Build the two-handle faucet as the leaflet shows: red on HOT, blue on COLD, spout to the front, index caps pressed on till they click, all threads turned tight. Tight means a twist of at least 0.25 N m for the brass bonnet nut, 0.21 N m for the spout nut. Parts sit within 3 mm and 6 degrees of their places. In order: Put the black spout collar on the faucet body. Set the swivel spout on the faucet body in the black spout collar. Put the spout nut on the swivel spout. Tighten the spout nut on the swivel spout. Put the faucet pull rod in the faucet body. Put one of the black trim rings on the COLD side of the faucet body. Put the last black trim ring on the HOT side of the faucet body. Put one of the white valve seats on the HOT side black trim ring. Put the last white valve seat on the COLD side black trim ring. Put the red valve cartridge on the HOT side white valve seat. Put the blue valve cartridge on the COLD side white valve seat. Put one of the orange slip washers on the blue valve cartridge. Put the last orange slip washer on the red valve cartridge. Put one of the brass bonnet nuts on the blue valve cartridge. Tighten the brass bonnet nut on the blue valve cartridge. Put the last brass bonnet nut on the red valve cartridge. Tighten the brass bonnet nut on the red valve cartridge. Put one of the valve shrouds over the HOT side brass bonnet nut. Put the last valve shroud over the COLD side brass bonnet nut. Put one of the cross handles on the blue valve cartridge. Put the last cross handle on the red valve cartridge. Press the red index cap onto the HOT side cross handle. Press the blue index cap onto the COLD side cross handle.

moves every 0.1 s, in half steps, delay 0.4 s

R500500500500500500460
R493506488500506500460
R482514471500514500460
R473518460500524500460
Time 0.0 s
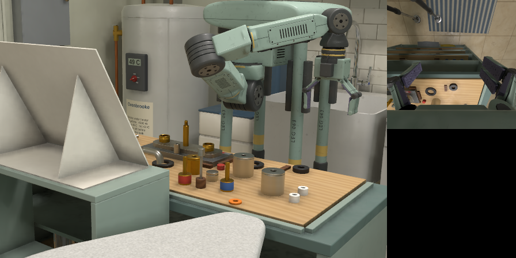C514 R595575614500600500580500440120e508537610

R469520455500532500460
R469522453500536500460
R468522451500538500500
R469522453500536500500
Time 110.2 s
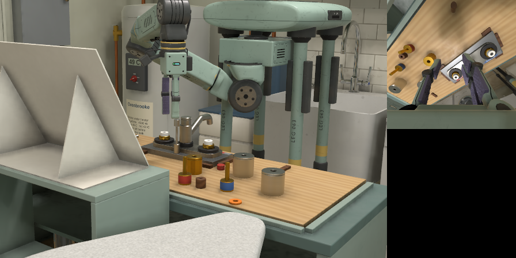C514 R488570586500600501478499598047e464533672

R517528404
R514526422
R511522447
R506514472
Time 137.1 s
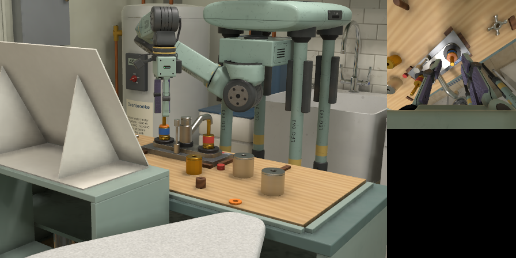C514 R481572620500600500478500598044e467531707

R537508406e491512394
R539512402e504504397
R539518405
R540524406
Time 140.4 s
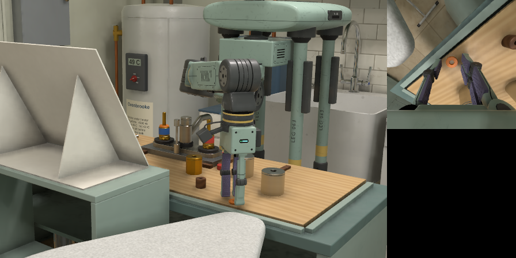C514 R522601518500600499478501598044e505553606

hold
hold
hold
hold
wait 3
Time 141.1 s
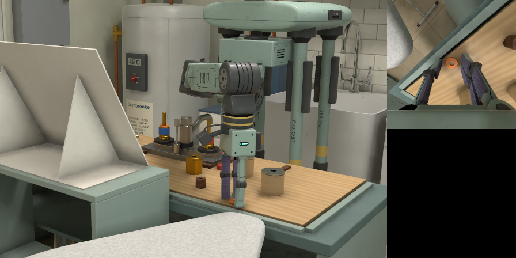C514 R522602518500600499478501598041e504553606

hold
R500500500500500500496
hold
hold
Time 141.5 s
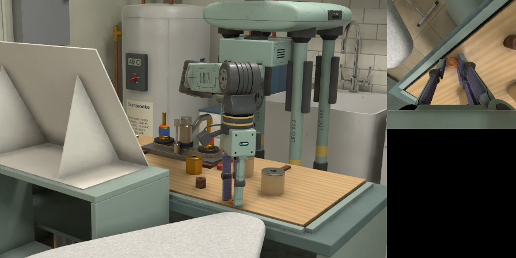C514 R522602518500600499478501598026e504553606

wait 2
R499476506
R498452517
R494440546
R489446573
R486454588502500499500
R485458597e431458574
R486460601
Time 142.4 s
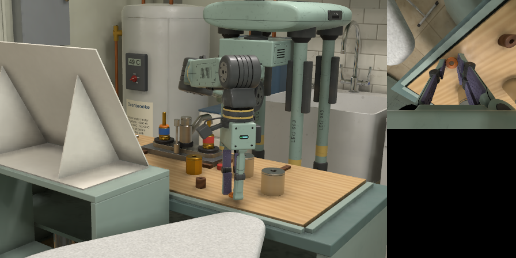C514 R522597519500600499478501598026e504550607

R486460601
R485458602
R486460601
R488460600e456492569
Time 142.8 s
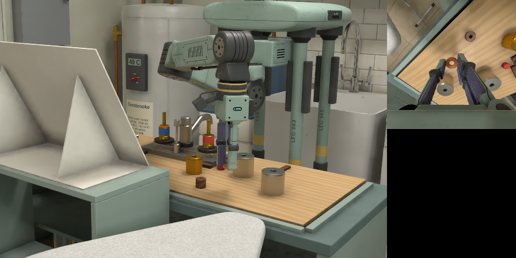C514 R520587537499600498478501598026e488541621

R486460601e453510566
R485462602e461504570
R485468602e468494578
R486476604e471496582
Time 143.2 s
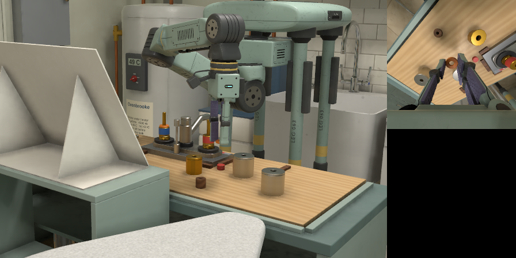C514 R516577561500600499478501598026e474534643

R485490602
R488508581
R493518555
R496514527
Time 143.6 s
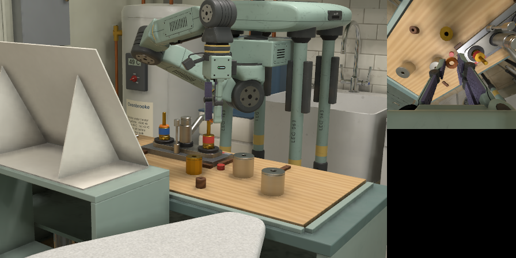C514 R514570580500600498478501598026e468534655

R499506508
hold
hold
hold
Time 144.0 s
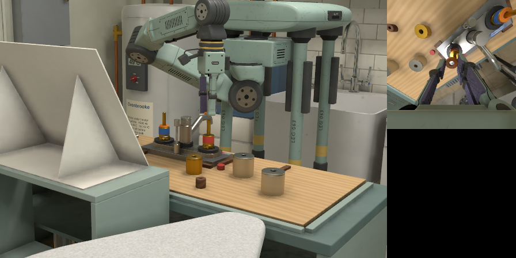C514 R511571598500600499478501598026e463536671

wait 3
R500504500
R498508501
R497510500
R500510500
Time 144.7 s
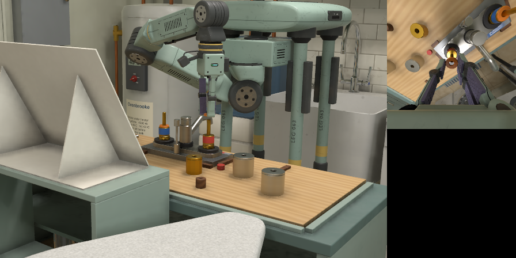C514 R511571598500600500478500598026e463536670

R502510499
R500512500
R500512500
R500512500
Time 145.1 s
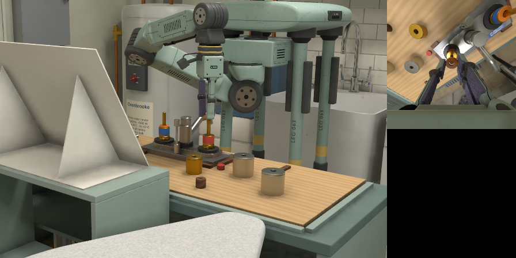C514 R511573598500600500478500598026e462537671

R500512500
R500512500
R500510500
R500510500
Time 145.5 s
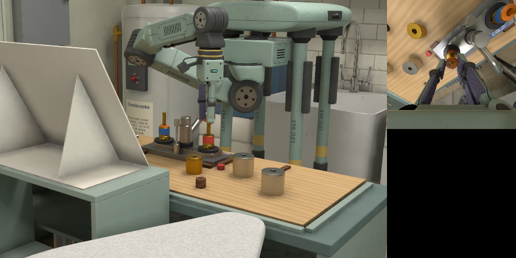C514 R511575598500600500478500598026e462538671

R500512500
R500512500
R500512500
R500512500
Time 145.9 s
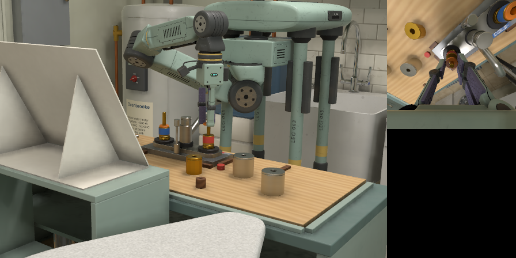C514 R511578598500600500478500598026e462539671

R500510500
R500510500
R500512500
R500512500
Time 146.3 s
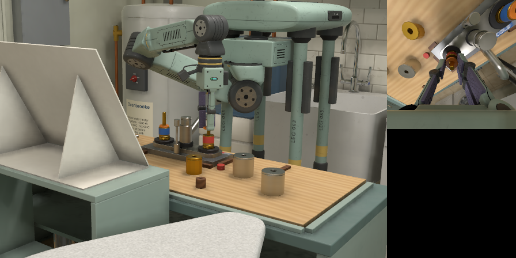C514 R511581598500600500478500598026e461540671

R500510500
R500508500
R500506500
hold
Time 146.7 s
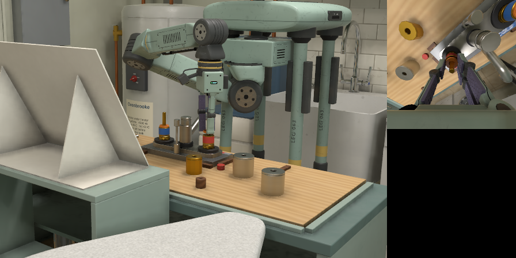C514 R511583598500600500478500598026e461540671

hold
R500500500500500500510
hold
hold
hold
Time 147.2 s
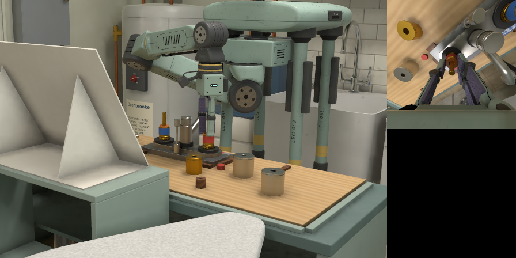C514 R511584598500600500478500598026e460541671

hold
hold
R500476500e502496496
R500452500500498500521
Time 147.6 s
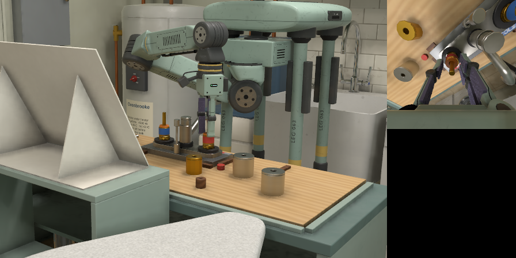C514 R511584598500600499478501598036e460541671

R500438497500494500500
R497438493500486500500
R491452479500464500500
R488466466500440500500
R485486456501430502500e506510454
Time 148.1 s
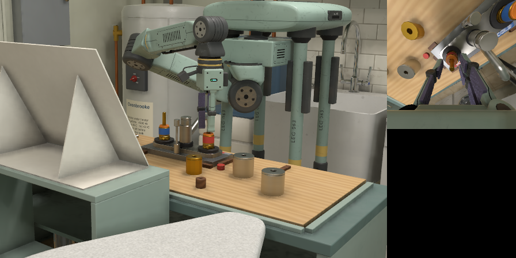C514 R511578598500600499477501597039e462538670

R483496450501428502500e509504460
R483506450500428500500e507510464
R484512451500426500500e507504471
R484522454498426501500e504510473
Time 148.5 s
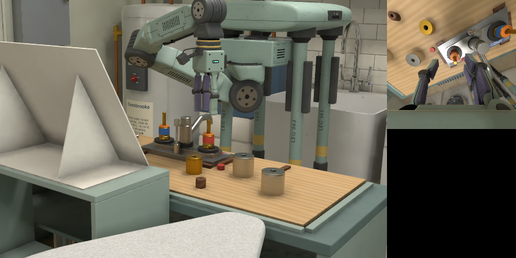C514 R509568593501600500447501585057e463539663

R486530460497428500500e504510479
R487538464497426500500e502512483
R488542469498426501500e498524481
R490544472498428501500e497520484
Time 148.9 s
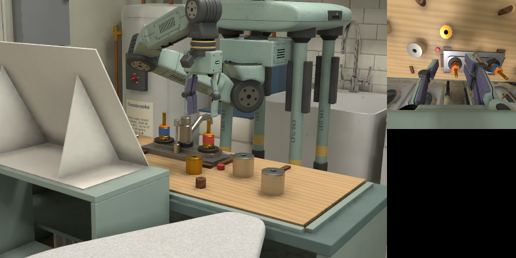C514 R506570582500600501411500546057e465540656

R491546473500430500500e500512490
R491542476500442500500
R492536481498458501500
R497522490497476500500
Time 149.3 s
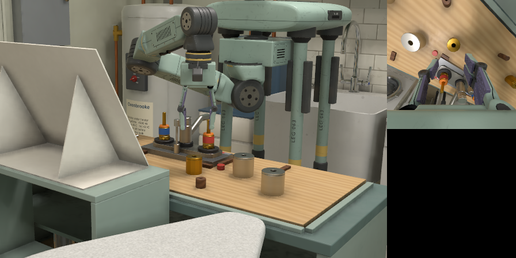C514 R503578575500600500400500492057e465544652

R500510497
R500500500
hold
hold
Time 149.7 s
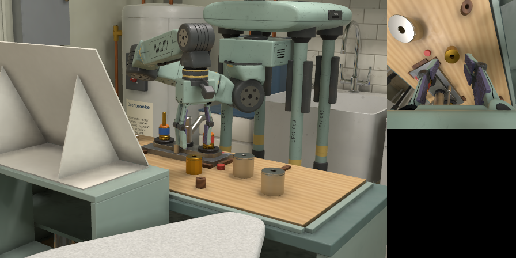C514 R501586570500600500411500455057e464548649

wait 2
R500522500
R500544500
R500552500
R502544499
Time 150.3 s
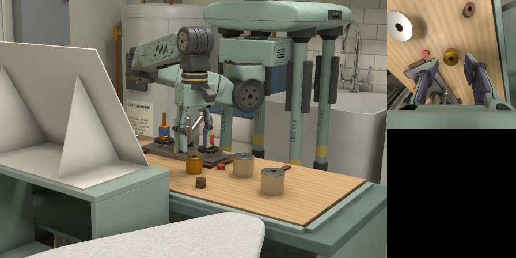C514 R501587570500600500411500454057e464548650

R500526500
R500510500
hold
hold
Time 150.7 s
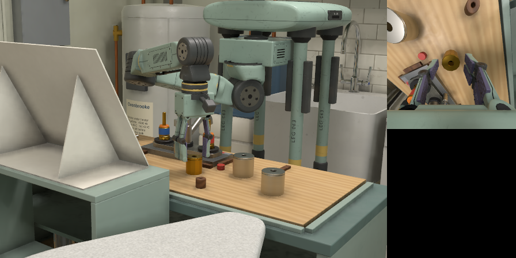C514 R501595570500600500411500454057e463553650

R500500500500500500473
hold
hold
hold
hold
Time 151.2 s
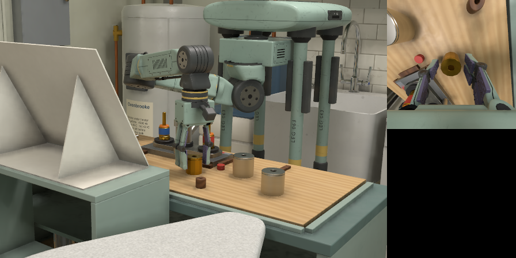C514 R501598570500600500411500454057e462554650

hold
hold
hold
hold
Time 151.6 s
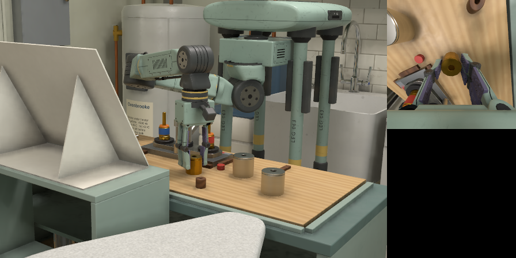C514 R501598570500600500411500454040e462553650

hold
R498476504500494500500
R496452508500484500500
R492432522500466500500e506450523
R486426537501448502500e503448536
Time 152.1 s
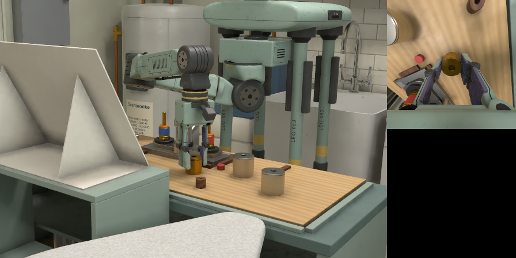C514 R501598570500600500411500454039e462553650

R481424549500438500500
R477424557502432499500
R475428561503432500500e497466554
R474430567501430502500e498466558
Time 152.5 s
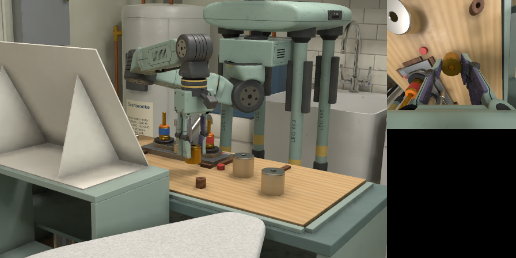C514 R500587573500600500421500439039e463545655

R472444577501432502500e494478569
R467464583502432499500e492488579
R465482587502432499500e494490592
R463490594503430500500e496496601
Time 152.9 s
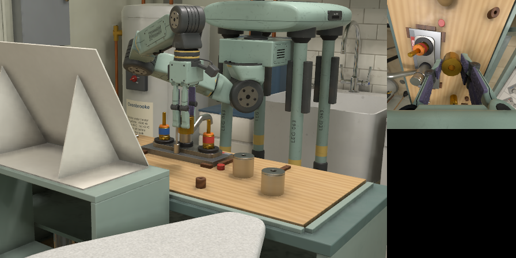C514 R495571586500600500461500408039e462540666

R464498593501432502500e506494603
R467508586503434500500e507504597
R473528565503440500500e506512577
R483548542502448499500e506510562
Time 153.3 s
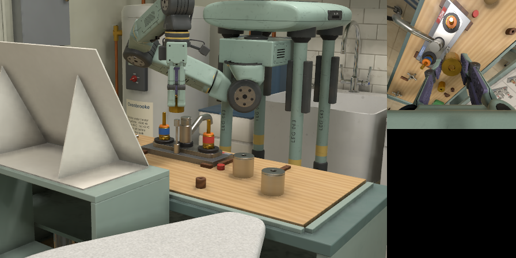C514 R489564601500600499505499400039e461538680

R492556519502464499500e507504541
R499548506500478500500e501510520
R500528500500490500500e498510507
R499508498500496500500
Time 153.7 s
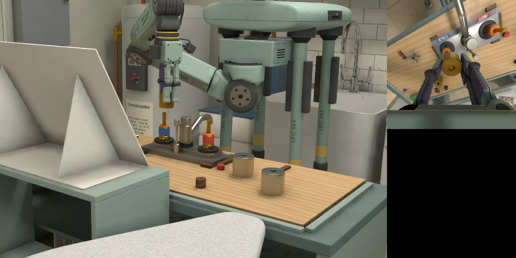C514 R482568620500600500555500416039e462540703

hold
hold
hold
hold
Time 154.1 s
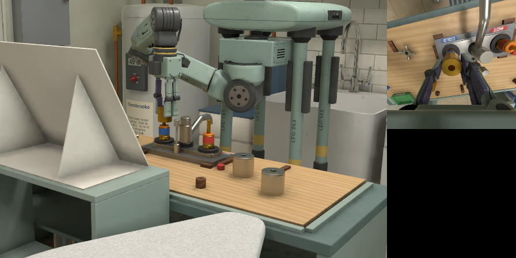C514 R481576622500600500567500425039e462541706

hold
R501502502
R500504503
R500506503
R500508500
R500510500
R500510500
